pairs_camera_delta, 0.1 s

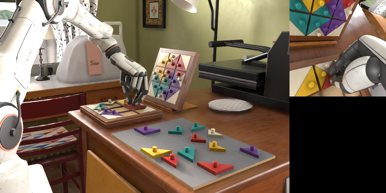R -47 13 1231, -4 98 21, 97 9 -23, 0, tips 22 55 177, 34 73 178, 9 78 178, -14 61 79, -31 60 72. Camera 371, 0 -97 -24

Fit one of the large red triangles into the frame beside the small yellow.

position x=+5 y=+0 z=+0 rotation rx=+0.1 ry=+0.0 rz=+0.0 thumb thumb_x=+1 thumb_y=+11 thumb_z=-4 index index_x=-2 index_y=-4 index_z=-1 middle middle_x=-1 middle_y=-6 middle_z=-2 ring ring_x=+0 ring_y=+0 ring_z=+0 little little_x=+1 little_y=+0 little_z=+0
